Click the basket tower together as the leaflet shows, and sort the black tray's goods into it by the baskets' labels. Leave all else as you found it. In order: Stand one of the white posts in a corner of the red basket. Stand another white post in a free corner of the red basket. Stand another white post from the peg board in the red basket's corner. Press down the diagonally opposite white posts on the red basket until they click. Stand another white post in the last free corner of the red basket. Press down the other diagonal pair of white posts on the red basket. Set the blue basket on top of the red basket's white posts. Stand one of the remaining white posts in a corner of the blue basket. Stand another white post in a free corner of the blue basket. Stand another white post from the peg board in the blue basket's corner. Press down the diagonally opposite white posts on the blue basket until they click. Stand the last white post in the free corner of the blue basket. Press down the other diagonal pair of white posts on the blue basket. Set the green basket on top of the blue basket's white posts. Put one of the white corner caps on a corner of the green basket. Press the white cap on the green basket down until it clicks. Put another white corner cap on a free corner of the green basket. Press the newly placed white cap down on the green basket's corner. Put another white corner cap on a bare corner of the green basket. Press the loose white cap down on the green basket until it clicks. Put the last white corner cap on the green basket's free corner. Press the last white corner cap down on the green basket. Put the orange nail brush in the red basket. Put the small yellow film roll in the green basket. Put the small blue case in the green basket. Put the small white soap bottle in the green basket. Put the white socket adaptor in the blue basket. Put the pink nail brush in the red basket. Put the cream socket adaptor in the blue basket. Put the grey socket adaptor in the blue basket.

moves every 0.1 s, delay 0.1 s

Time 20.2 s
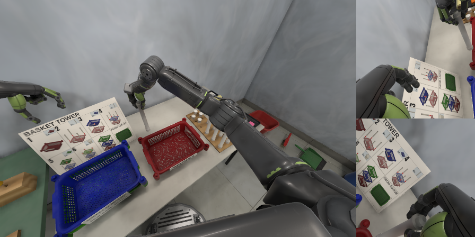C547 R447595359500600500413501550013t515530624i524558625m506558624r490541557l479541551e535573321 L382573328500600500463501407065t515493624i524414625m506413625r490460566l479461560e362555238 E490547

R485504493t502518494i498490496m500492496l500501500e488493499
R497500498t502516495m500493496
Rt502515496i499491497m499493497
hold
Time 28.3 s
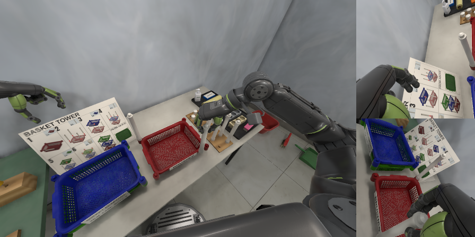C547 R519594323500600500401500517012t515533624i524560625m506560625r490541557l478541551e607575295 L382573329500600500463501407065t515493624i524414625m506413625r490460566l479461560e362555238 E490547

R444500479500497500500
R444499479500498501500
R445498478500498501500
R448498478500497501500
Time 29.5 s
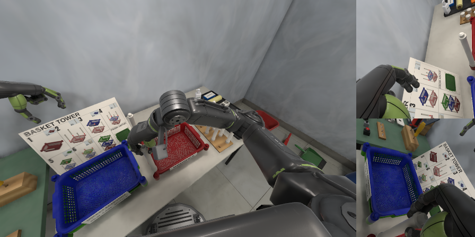C547 R467597303500600499400500508012t515533624i524560625m506560625r490542556l478542551e556582320 L382573328500600500463501407065t515493624i524414625m506413625r490460566l479461560e362555238 E490547

R507507492501500502500
R512514485501500504500
R510513488
R504508496
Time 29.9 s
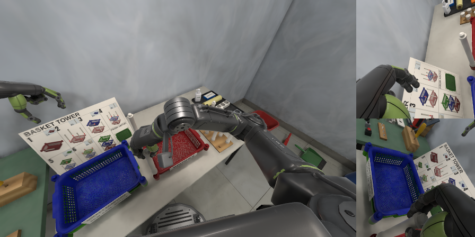C547 R469600300497600500400497509012t514533624i524560625m506560625r490543556l478542550e560586318 L382573328501600500463501407065t515493624i524414625m506413625r490460566l479461560e362555238 E490547

R501507499
R501507500
R501507500
R501506499
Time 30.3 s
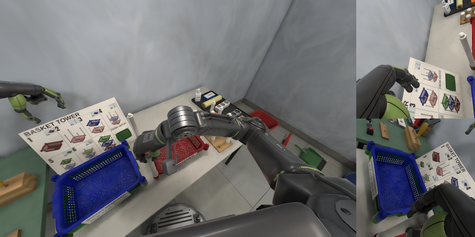C547 R470604299497600500400497508012t514533624i524560625m506560625r490543556l478542550e562588316 L382573328501600500463501407065t515493624i524414625m506413625r490460566l479461560e362555238 E490547

R502504499
R502501499
hold
hold
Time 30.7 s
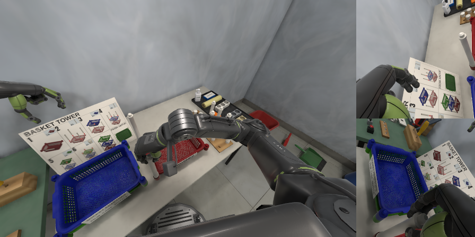C547 R470606299497600500400497508012t514533624i524560625m506560625r490543556l478542550e562590316 L382573328500600500463501407065t515493624i524414625m506413625r490460566l479461560e362555238 E490547

R501498499t501511497i499494498m500495498
Rt500499500i500499500m500499500
R501498499t500498500i500502500m500502500
R501497499t500496500i500504500m500504500
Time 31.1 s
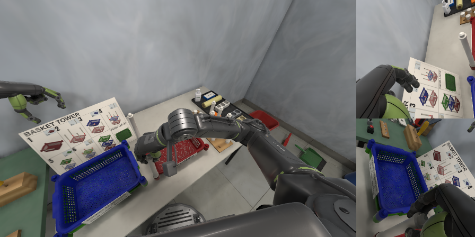C547 R470606299497600500400497508014t514532624i524560625m506561625r490543556l478542550e562589316 L382573328501600500463501407065t515493624i524414625m506413625r490460566l479461560e362555238 E490547

R501487499t500491500i500511500m500511500r500499502l500499501
R501477499t501483500i500519500m500519500r501497503l501498505
R501472499t501486500i500515500m500515500r500498506l500499504
R504473501500501500500m500508500r500499504l501498504
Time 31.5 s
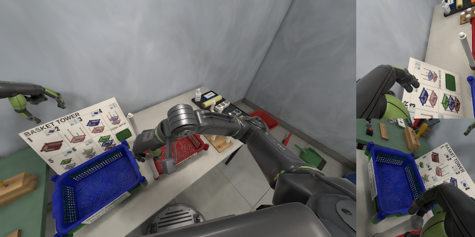C547 R470601299497600500400497508035t514522625i524571625m506572626r490542557l478540552e561587317 L382573328500600500463501407065t515493624i524414625m506413625r490460566l479461560e362555238 E490547

R512478511500503500500t500498500l501499504
R522484522500504500500r500500502l501499504
R532492534500505500500r500500502l500501503
R539500541500506499500r500500502l500500502
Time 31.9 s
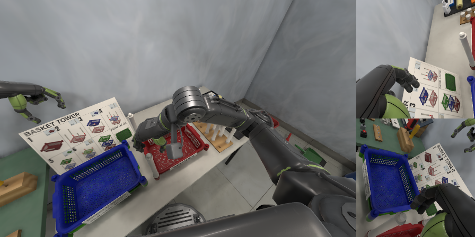C547 R475591304497600501401497512051t515514625i524580625m506580625r490540562l479539558e565581319 L382573328501600500463501407065t515493624i524414625m506413625r490460566l479461560e363555238 E490547

R542506543500507499500r500500502l500500501
R543508543500507499500r500500502
R543509543500507499500r500500502
R544510542500506500500
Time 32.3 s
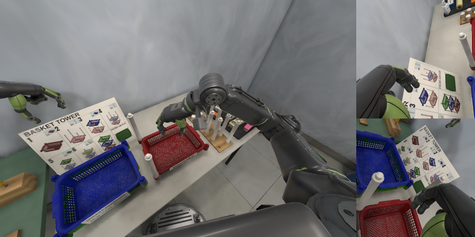C547 R492593323498600501403498522051t515514625i524580625m506580625r490540565l478539559e583580312 L382573328500600500463501407065t515493624i524414625m506413625r490460566l479461560e362555238 E490547

R545509542500506500500
R546508542500507499500
R545506542500507499500
R545505542500507499500
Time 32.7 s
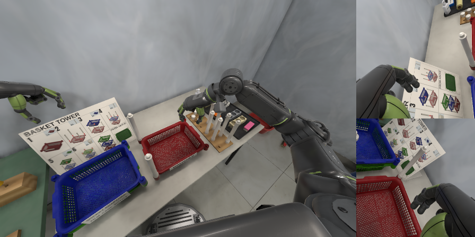C547 R512598342498600500405498532051t515514625i524580625m506580625r490540566l478539559e596579304 L382573328501600500463501407065t515493624i524414625m506413625r490460566l479461560e362555238 E490547

R545503543500507499500
R545502542500506499500
R544503542501506500500
R541507539501507500500
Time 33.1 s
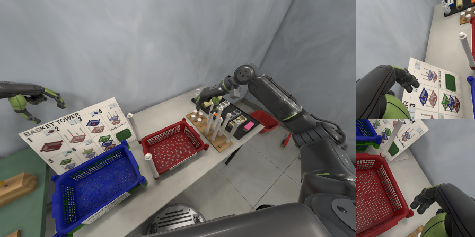C547 R532600361499600500409500541051t515514625i524580625m506580625r490540566l478539559e601577301 L382573328500600500463501407065t515493624i524414625m506413625r490460566l479461560e362555238 E490547

R532516530500506499500
R521523520500505499500
R510516510
R503505502
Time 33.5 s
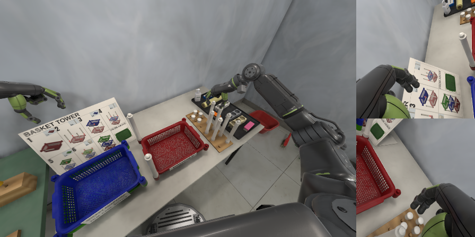C547 R546607375500600500413500549051t515514625i524580625m506580625r490540566l478539559e600578301 L382573328500600500463501407065t515493624i524414625m506413625r490460566l479461560e362555238 E490547

hold
hold
hold
hold
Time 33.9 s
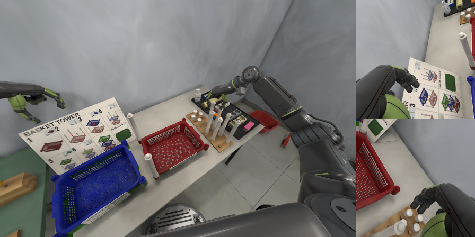C547 R547608376500600500413500550051t515514625i524580625m506580625r490540566l478539559e600578301 L382573328500600500463501407065t515493624i524414625m506413625r490460566l479461560e362555238 E490547

R500499499
R499499499
hold
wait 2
R500509500t500505500i500495500m500495500 L508501496500502500500
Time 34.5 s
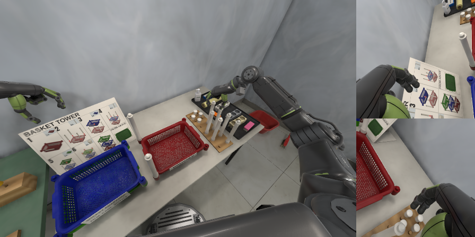C547 R546608376500600500413500550051t515514625i524580625m506580625r490540566l478539559e600578301 L382573328500600500463501407065t515493624i524414625m506413625r490460566l479461560e362555238 E490547

R500519501 L516502494500505500500
R500523500t500505500i500495500m500495500 L521503493500506500500
R501521500t500505500i500495500m500495500 L523503492500507500500
R501520500t500504500i500495500m501495500 L526504490500508500500
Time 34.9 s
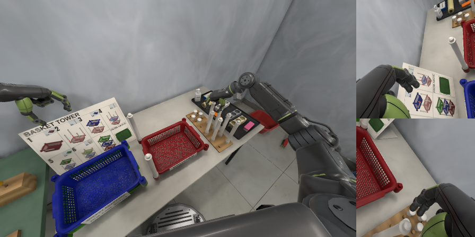C547 R546616377500600500413500550041t515519625i524575625m506574625r490540566l478539559e599581300 L389575326500600500456500410065t515493624i524414625m506413625r490460566l479461560e362555237 E490547

R500520499t500504500i500495500m501495500 L529504489500509500500
R500520499t500505500i500495500m500495500 L531505489500510500500
R500518499t500505500i500495500m500495500 L533505489500510500500
R500510499t500505500i500495500m500494500 L533505488500510499500
